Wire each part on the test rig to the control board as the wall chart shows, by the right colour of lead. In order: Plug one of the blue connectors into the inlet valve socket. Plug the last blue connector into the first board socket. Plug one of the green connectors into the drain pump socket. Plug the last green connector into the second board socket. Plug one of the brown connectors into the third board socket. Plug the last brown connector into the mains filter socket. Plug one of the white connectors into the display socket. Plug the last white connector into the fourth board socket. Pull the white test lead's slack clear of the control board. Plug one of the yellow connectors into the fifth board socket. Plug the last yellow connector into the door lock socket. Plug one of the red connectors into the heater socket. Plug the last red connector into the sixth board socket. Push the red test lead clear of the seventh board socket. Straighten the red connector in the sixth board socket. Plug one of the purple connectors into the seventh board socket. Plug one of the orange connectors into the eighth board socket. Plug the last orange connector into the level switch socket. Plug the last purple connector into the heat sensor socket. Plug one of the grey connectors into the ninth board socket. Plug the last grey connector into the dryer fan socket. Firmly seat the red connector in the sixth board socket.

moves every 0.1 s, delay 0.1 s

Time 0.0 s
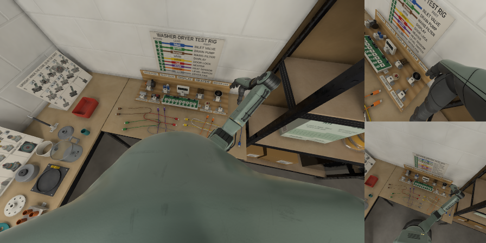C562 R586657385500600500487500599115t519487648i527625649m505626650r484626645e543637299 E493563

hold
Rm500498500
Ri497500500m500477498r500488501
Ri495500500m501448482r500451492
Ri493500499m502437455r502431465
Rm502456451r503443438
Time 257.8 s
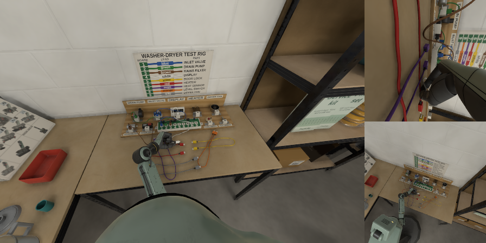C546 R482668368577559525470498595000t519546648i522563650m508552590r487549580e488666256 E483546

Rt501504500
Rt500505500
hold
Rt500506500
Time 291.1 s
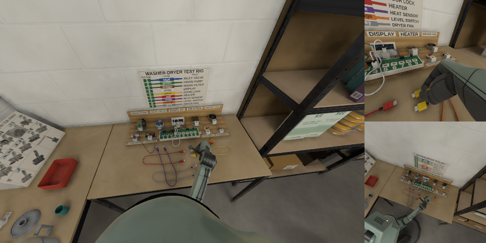C546 R523691368462588528559500580000t520547649i522567650m508553590r487549580e498667249 E483546

Rt500489500i499509500
Rt500490500i499510500
hold
Ri499503500
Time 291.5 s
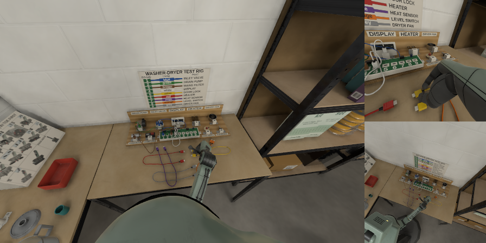C546 R523691368462588528559500580009t520536649i521576650m508553590r487549580e498667249 E483546

hold
hold
R500499500
R500491501500499499500
R501479502501497498500
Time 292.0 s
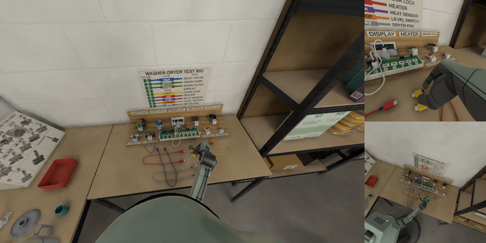C546 R523690368462588528559500581012t520535649i521578650m508553590r487549580e498667250 E483546

R501474504505489492500
R501477506509479485500
R500482507511474482500
R501487506511473482500
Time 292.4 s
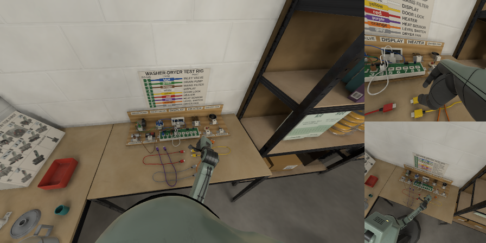C546 R524680370470591529539484591012t520535649i521578650m508553590r487549580e499667253 E483546

R501491505511474482500t500498500i500502500
R501492506511475483500
R501494506511475483500
R501496505511475482500
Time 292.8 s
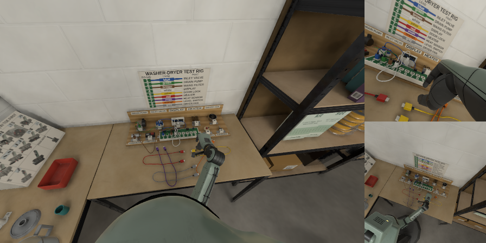C546 R525676373483592535494464593014t520533649i521579650m508553590r487549580e502666256 E483546

R501497505511474482500
R502498505511474482500
R502499505511473481500
R502500505511472481500
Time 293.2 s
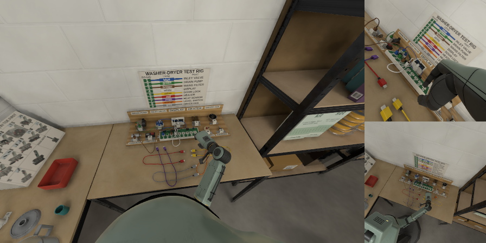C546 R526675376493588546449457574014t520533649i521579650m508553590r487549580e507665262 E483546

R502502506511472480500
R502504506511472480500
R503505505511471480500
R503508505512471480500
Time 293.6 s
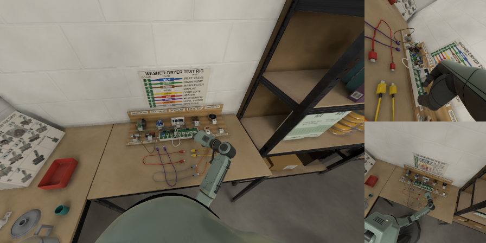C546 R527676379496580559412469537014t520533649i521579650m508553590r487549580e513662270 E483546

R503512505511472481500
R503515504510475483500
R502516504508480486500
R501516502504489491500
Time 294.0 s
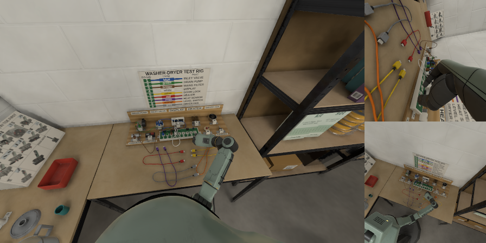C546 R528681381491571570400493495014t520533649i521579650m508553590r487549580e518659277 E483546

R500514501501496497500
R500509500
hold
hold
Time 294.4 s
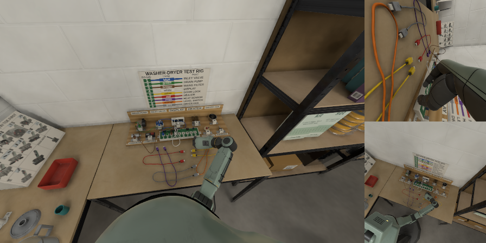C546 R528686382490569571401498488014t520533649i521579650m508553590r487549580e518659278 E483546

hold
hold
R499493497498505502500
R498486494495511504500
R497486491490518508500
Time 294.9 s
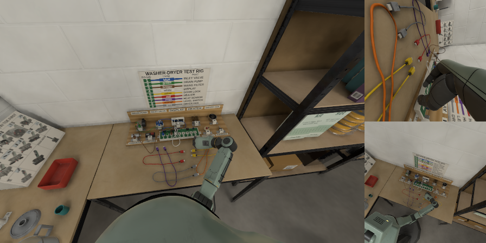C546 R528684380492571570400495494014t520533649i521579650m508553590r487549580e516660276 E483546

R497488489487524511500
R497491489486527512500
R498491489486529513500
R498493489485529513500
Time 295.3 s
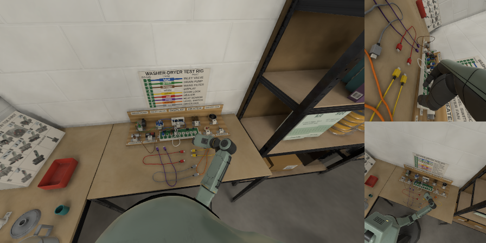C546 R527679375503583555407482532014t520533649i521579650m508553590r487549580e511663269 E483546

R498495488485529513500
R498496489485529513500
R499497490486529513500
R499499489485529512500
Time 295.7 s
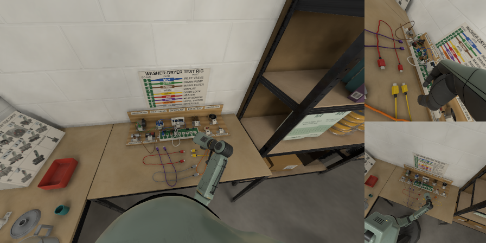C546 R527678369505595532435478573014t520533649i521579650m508553590r487549580e507664264 E483546

R500502489485528512500
R500506490485528513500
R500509491486528513500
R500514492488524510500
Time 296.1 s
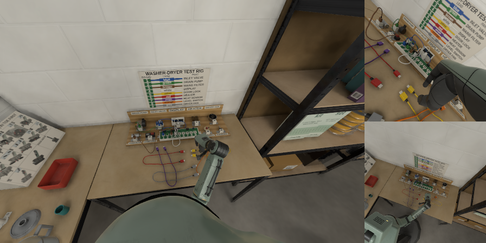C546 R527679364495599509476489597014t520533649i521579650m508553590r487549580e505665263 E483546

R500518494490518507500
R500517497494510504500
R500513499
R500507499
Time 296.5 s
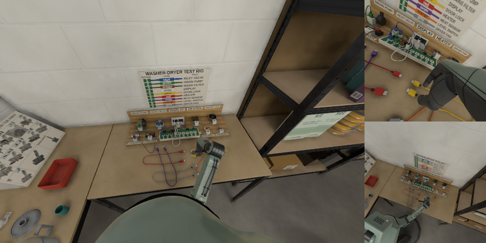C546 R526687361486599499500501600014t520533649i521579650m508553590r487549580e504665261 E483546

hold
hold
hold
hold
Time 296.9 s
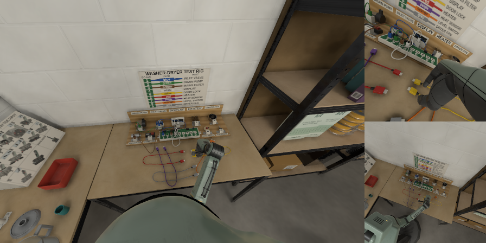C546 R526688361486599500499500600014t520533649i521579650m508553590r487549580e504665261 E483546

R493505500
R487510500
R487514500
R491515500
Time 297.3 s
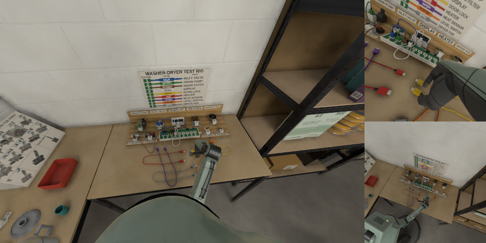C546 R522691361486599499499500600014t520533649i521579650m508553590r487549580e502666258 E483546

R495513500
R498508500
R499504500
hold
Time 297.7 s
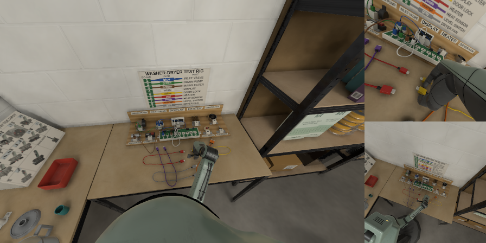C546 R521695361486599499499500600014t519533649i521579650m508553590r487549580e501666256 E483546

hold
Rt500502500i500499500
Rt500504499i500497499m500500499
Rt501508499i501493499m500500496r500500497
Rt501508498i501493498r500500496
Rt501507499i501494499m500500496
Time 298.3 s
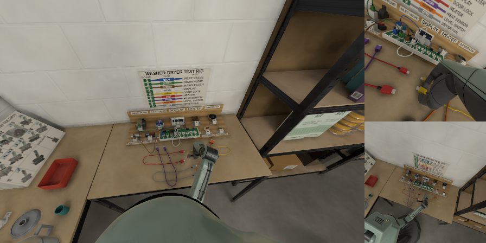C546 R521696361486599499499500600005t520539648i521573649m508553586r487549577e501666256 E483546

Rt499495501i499504501m500500503r500499503
Rt499496501
Rt499500500i499500500m500500502r500500501
Rt500503499i500497499m500500496r500500497
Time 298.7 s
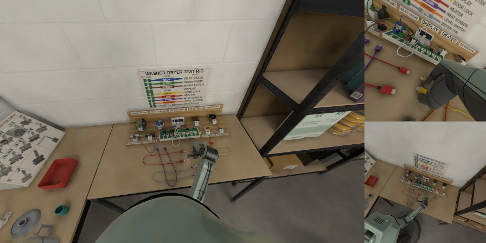C546 R521696361486599500499500600008t520537648i521576650m508553589r487548579e501666256 E483546

hold
Rt500503500i500497500m500500496r500500496
Rt500501500i500499500m500500496
Rr500501497
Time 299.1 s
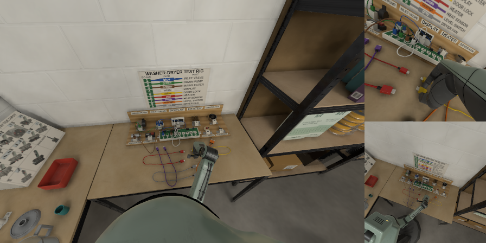C546 R521696361486599500499500600004t520540648i521573649m508553583r487548574e501666256 E483546

R501499501t500502500i500498500
R503494504500505500500r500501498
R506488508500513500500r500501499
R509488513500522500500t500503499i500497499m500500499
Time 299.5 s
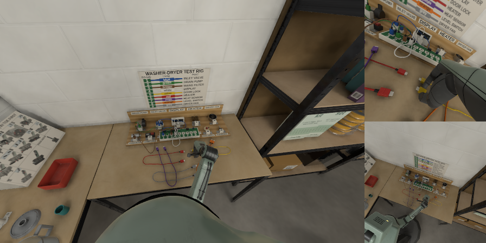C546 R522693363486599501509500600004t520540648i521573650m508553581r487550572e501666257 E483546

R512492518500530500500t500504499i500496499r500501499
R514496521500534500500t501505499i501495499m500501498r500501498
R514498522501534499500t501506498i501494498m500501497r500501497
R514498521500534499500t501507498i501493498m500500497
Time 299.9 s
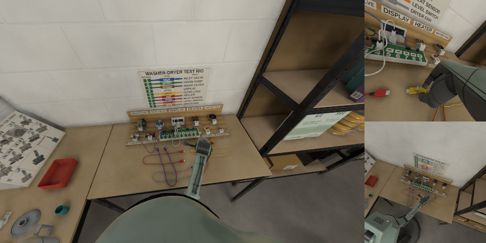C546 R528691372488599507554501584003t520541648i521572650m508554579r487551570e501665263 E483546

R514499521500535499500t500508498m500500497r500501498
R515500522500535499500i501493498
R514502522500535499500i501492498
R514503522500535499500t501508498r500500499
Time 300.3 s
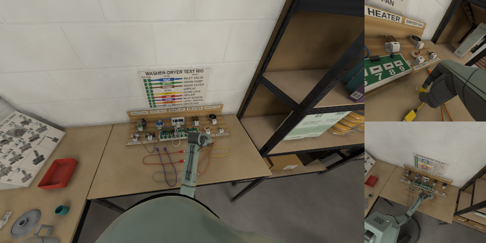C546 R535691382493599513589501545002t519541648i521572650m509554576r487552568e500662276 E483546

R513505521499533499500
R510509515499525499500
R506512509500516499500
R503509504
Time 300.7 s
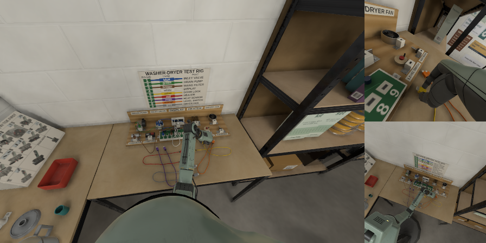C546 R539695388499599514600500508002t519541648i521572650m509554576r487552567e500656290 E483546

R500503501500502500500
Rt501505499i501494498
R500500500t501503500i500497499m500500501r500500501
Rm500500502r500499502
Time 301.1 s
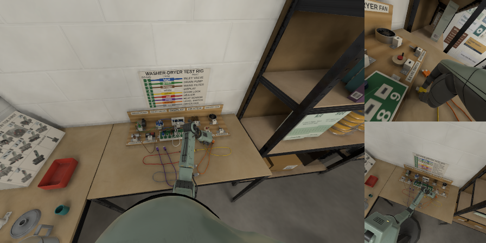C546 R540695389499599514600500506003t519541648i521572650m509554576r487552567e500656291 E483546

Rt501504499m500500503r500499503
Rm500500503r500499503
Rt501503499i501498499r500500501
Rt500501500i500499500m500500499r500500499
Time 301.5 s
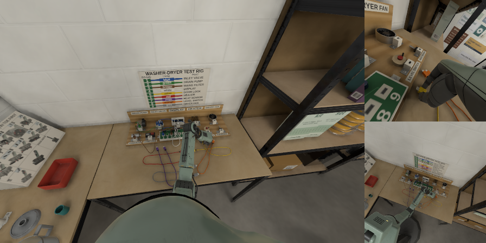C546 R540695389499599514600500506003t520541648i521573650m509553580r487551571e500656291 E483546

Rt500499500i499500500m500500498
Ri499500500
Rt500499500i500501500
Rt500499500
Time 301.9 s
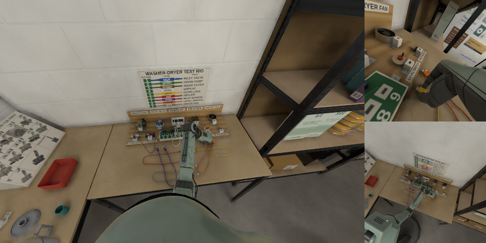C546 R540695389499599514600500506005t519539649i521573650m509553578r487551569e500656291 E483546

Rt500496500i500503500
Rt500496500i499504500
Rt500496500m500499503r500499503
Rm500498505r500499506
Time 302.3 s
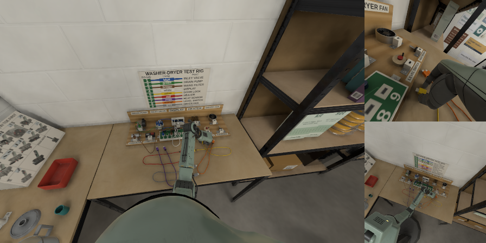C546 R540695389499599514600500506011t519535649i521577650m509553578r487550570e500656291 E483546

R500498500m500497506r500499507
R500487500500498499500m499500507r500499506
R499476500500493496500r500499504
R498475499500483491500m499502504
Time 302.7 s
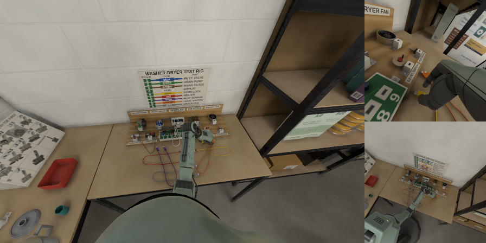C546 R540690389501599514599497511011t519534649i520578650m508551587r487549578e500656290 E483546

R498480498501473487500r500500501
R498485497501468484500m500501502r500500501
R498488497502467483500t500498500i500502500
R499490497502466483500m500500501
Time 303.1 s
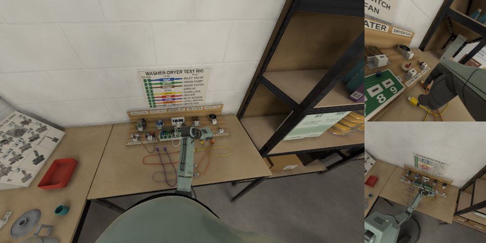C546 R539682388516597519582476552013t519534649i520579650m508553589r487548580e499662277 E483546

R499492497502466483500i500501500
R499494497502470485500
R499496497502473487500
R500497498502475488500
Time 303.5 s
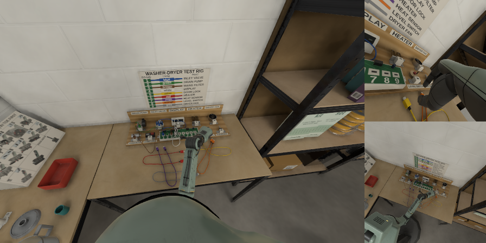C546 R539679388527591530542461582015t519533649i521580650m508553590r487548580e499665263 E483546

R500497498502478489500
R500498498501480490500
R500498498501480491500
R500499498501480491500
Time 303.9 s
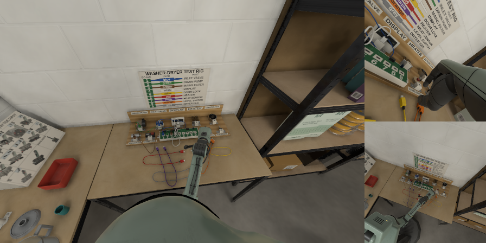C546 R539677387530586541507455589015t519532649i521580650m508553590r487548580e500666258 E483546

R500499498501481491500
R501499498501481491500
R501500498501480491500
R501500498501480490500
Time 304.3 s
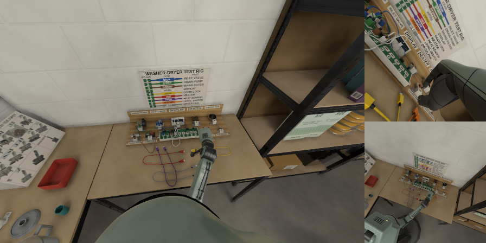C546 R539677387528581551475455586015t519532649i521580650m508553590r487548580e501666257 E483546

R501499499501479490500
R501500499501478489500
R501501498500476488500
R501501498500474487500
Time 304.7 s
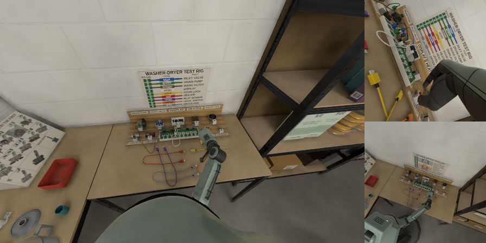C546 R539676387523576561440462571015t519532649i521580650m508553590r487548580e505665261 E483546

R502502498500471486500
R502504498500468485500
R503506498500466484500
R503509499500466483500
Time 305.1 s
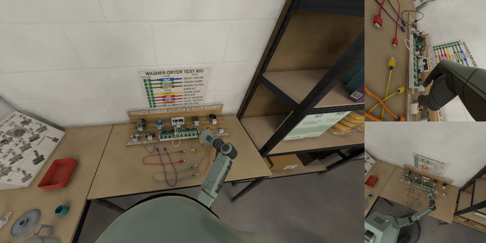C546 R539678386510570570408479533015t519532649i521580650m508553590r487548580e515661271 E483546

R502511499500470485500
R502514499499474487500
R501515499499483492500
R500514500499493497500
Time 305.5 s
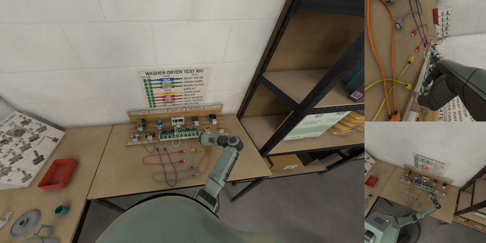C546 R539683386496569573400497497015t519532649i521580650m508553590r487548580e523656281 E483546

R500510499
R500504499
hold
hold
hold
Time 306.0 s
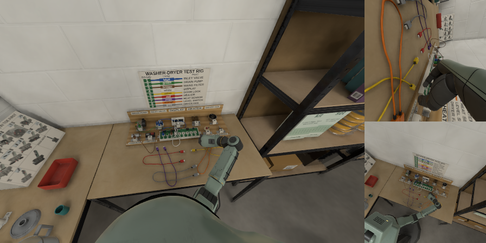C546 R540686386495569572400498495015t519532649i521580650m508553590r487548580e523656281 E483546

R500500500500496500500
R500502500500491500500
R500504501500488500500
R500507500499486500500
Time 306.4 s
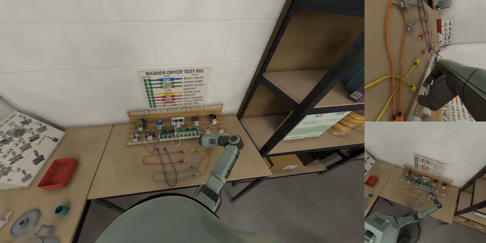C546 R539687386487569571401498484015t519532649i521580650m508553590r487548580e526653285 E483546

R499510500499485499500
R498513500500485499500
R497515501500490500500
R498515501
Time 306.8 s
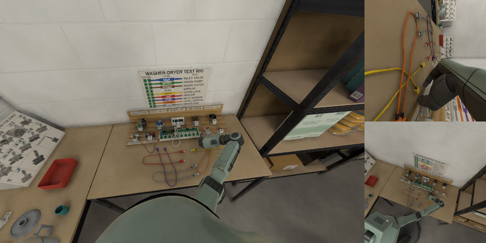C546 R538692386473569567407498464015t519532649i521580650m508553590r487548580e530648292 E483546

R498512501
R499508500
R499504500
hold
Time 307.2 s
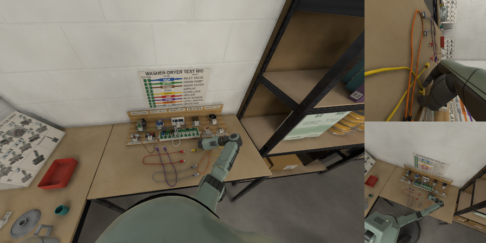C546 R537696386473569567407498464015t519532649i521579650m508553590r487548580e530647293 E483546

Rt501500500
Rt501502500i500498500
Rt501505499i500496499
Rt501511498i501490498m500500496r500500497
Rt501511498i501490498r500500496
Ri501492498m500500496
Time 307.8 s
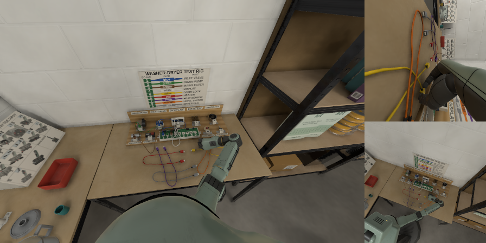C546 R537696386473569567407498464003t520541647i521573649m508553586r487548577e530648293 E483546

Rt501508498i501491497m500500496r500500497
Rt501506499i501493498m500500496r500500497
Rt501506498m500500496r500500497
Ri501493498m500500496r500501497
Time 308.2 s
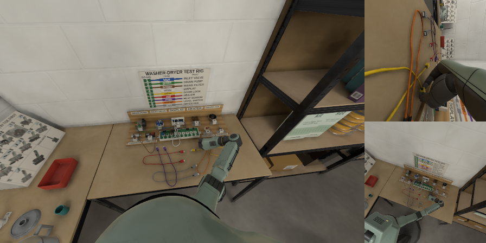C546 R537696386473569567407498464002t520541647i521572649m508553581r487548573e530648293 E483546

Rt501508497i501491497m500500496r500501497
Rt501511497i502488496m500500497r500501497
R501499500501499499500t502514495i503484494m500501497r500501497
R501489498505500496500t502516494i503482493
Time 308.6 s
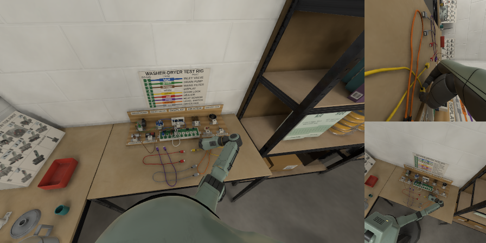C546 R537696386473569567407499464001t520542647i522572649m508553577r487550569e530648292 E483546

R501478496510501492500t501510497i501489496r500501498
R500469494513501490500t501506498i501493498r500502499
R501463493514501490500t501509497i501490497
R502459493513502491500t501513496i502486496
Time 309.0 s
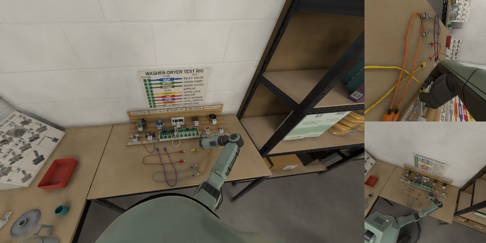C546 R538683384483559579407518467002t520542647i521572649m508554576r487552568e525654284 E483546

R503455492512504492500t502516495i503484494
R504451491511506493500t502518494i503482493
R505445488508510495500
R506438486506514498500t502520493i503480492
